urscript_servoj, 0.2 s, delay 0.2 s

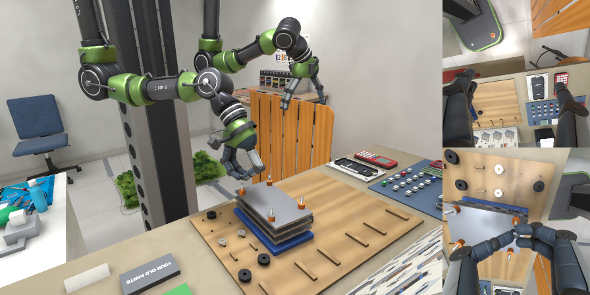R joints -26 -8 102 -20 -56 -149, 458 -76 118, 4 1 -100, -100 -1 -4, 1, tips 0 -12 129, 12 7 130, -12 6 130. L joints 8 -17 127 -33 -86 -129, 371 320 221, 0 0 -100, 44 90 0, 126, tips 0 75 145, 12 -74 147, -12 -74 147. Torso joints 840. Base. Camera 857 -473 429, -71 60 -37, 66 75 -7
servoj([-0.4482, -0.1409, 1.7736, -0.3504, -0.9690, -2.5983]) # right
rq_move(253) # right
set_thumb([0.000, -0.012, 0.129]) # right
set_index([0.012, 0.007, 0.130]) # right
set_middle([-0.012, 0.006, 0.130]) # right
servoj([0.1329, -0.2959, 2.2189, -0.5686, -1.4972, -2.2473]) # left
rq_move(0) # left
set_thumb([0.000, 0.075, 0.145]) # left
set_index([0.012, -0.074, 0.147]) # left
set_middle([-0.012, -0.074, 0.147]) # left
set_torso([0.840])
set_base([0.000, 0.000, 0.0000])

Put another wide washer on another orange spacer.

servoj([-0.4219, -0.1261, 1.7443, -0.3069, -0.9824, -2.6353]) # right
rq_move(255) # right
set_thumb([0.000, -0.009, 0.128]) # right
set_index([0.012, 0.006, 0.130]) # right
set_middle([-0.012, 0.004, 0.130]) # right
set_base([0.000, 0.000, -0.0001])
